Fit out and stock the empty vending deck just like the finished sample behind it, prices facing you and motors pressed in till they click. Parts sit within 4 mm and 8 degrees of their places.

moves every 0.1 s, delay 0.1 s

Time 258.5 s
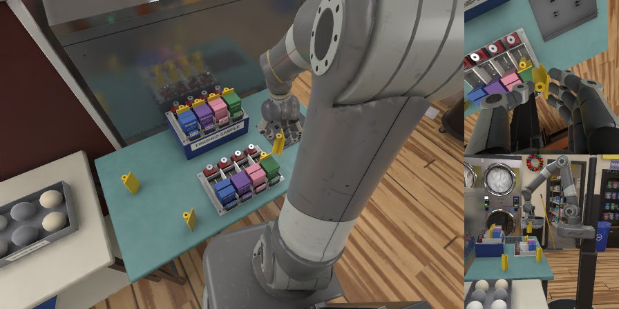C555 R543646370518598500598482501023t500475675i530521678m500522678r470521677e533519291 E486556

R474499496499532501500
R475500496499532501500
R474501496500532500500
R474503495500532500500
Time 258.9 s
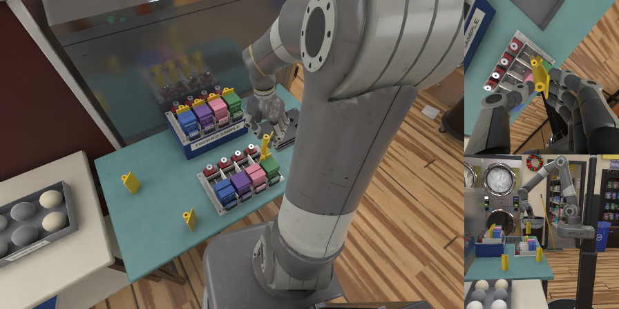C555 R532646369516598493590482460023t500475675i530521678m500522678r470521677e532519294 E486556

R475505495500532500500
R477508496500530500500
R482513496500522501500
R489518498500514501500
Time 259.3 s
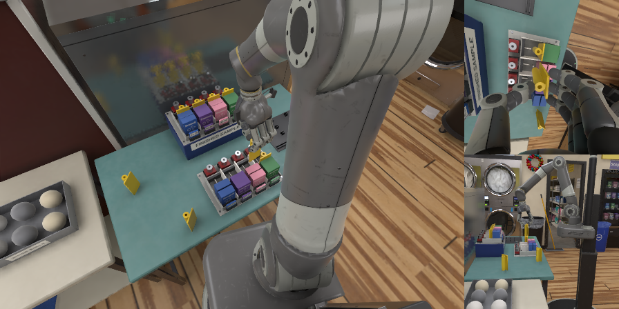C555 R520649366511598486557482420023t500475675i530521678m500522678r470521677e530521299 E486556

R495526499
R499532499500502500500
R500532500
R500528500
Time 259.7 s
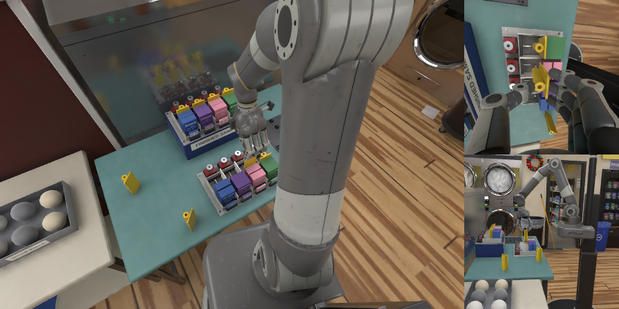C555 R518661366509598484549482415023t500475675i530521678m500522678r470521677e528524306 E486556

R501521500
R500514500
R500508500
R500504500
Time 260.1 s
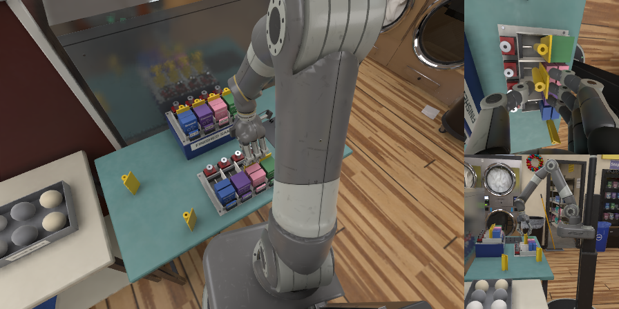C555 R518669366509598484550482415023t500475675i530521678m500522678r470521677e527527313 E486556

hold
hold
hold
R501500497501499501500
R503500495
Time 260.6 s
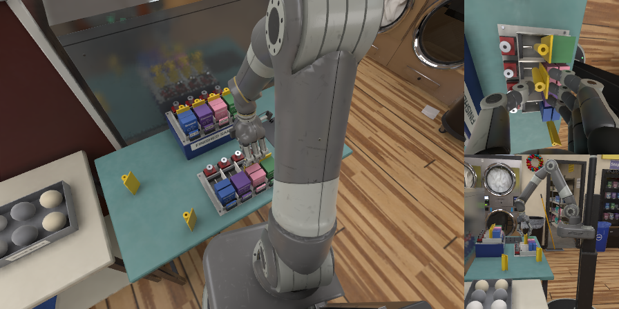C555 R518670366509598485550482415023t500475675i530521678m500522678r470521677e527527314 E486556

R504499495
R503500496m500491497r500495499
R501501498
R500501499
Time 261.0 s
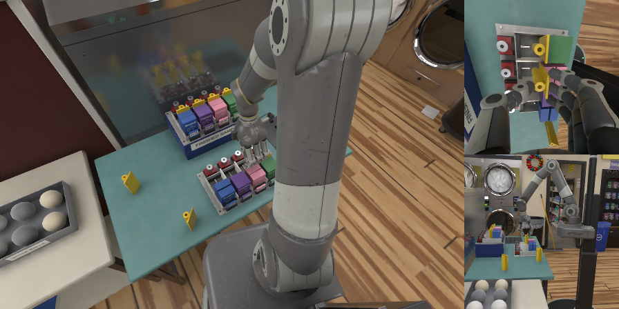C555 R520670364508599486551484415023t500475675i530521678m500522678r470521677e528526312 E486556

R500502500
R500503500
R500504501
R500505500
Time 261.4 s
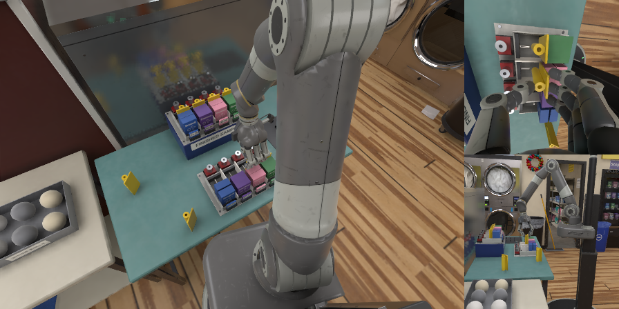C555 R520671364508599486551483415023t500475675i530521678m500522678r470521678e527527313 E486556

R500508500
R500511500
R500511500
R500509500
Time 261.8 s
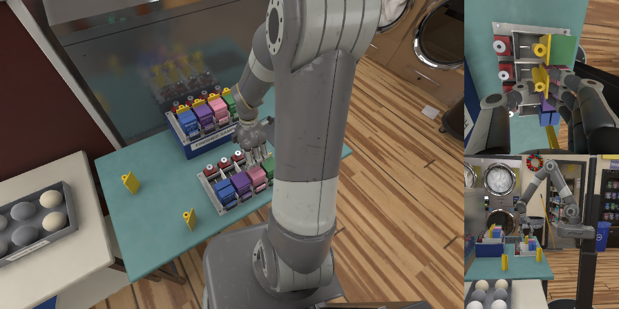C555 R520675364508599486551483415023t500475675i530521678m500522678r470521678e527528316 E486556

R500506500
R500503500
hold
hold
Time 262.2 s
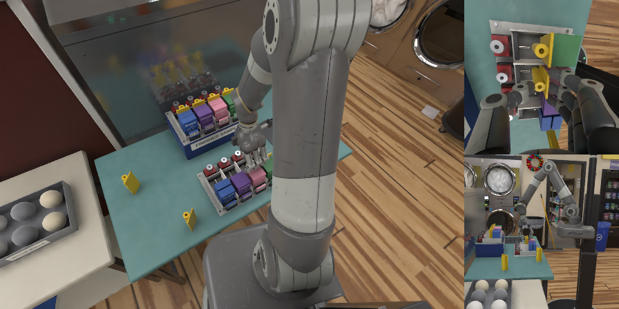C555 R520678364508599486551483415023t500475675i530521678m500522678r470521678e526529318 E486556

R500500500t500511496i500495498m500493497r500496499
R500501500t500504499i500498500m500498500r500499500
Rt500499500i500501500m500501500r500501500
R500498500t500498500i500502500m500502500r500502500
R500490500t500497500i500503500m500503500r500503500
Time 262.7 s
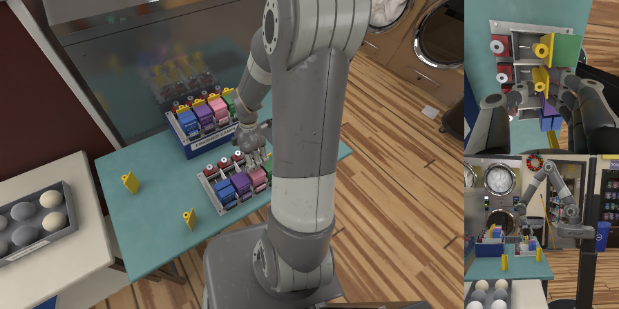C555 R520678364508599486551483415025t500474676i530522678m500523678r470522678e526530318 E486556

R500482500t500496500i500504500m500504500r500504500
R499478498500498500500t500487500i500513500m500513500r500513500
R497479497500494500500t500489500i500513500m500513500r500513500
R491486492501483501500t500491500
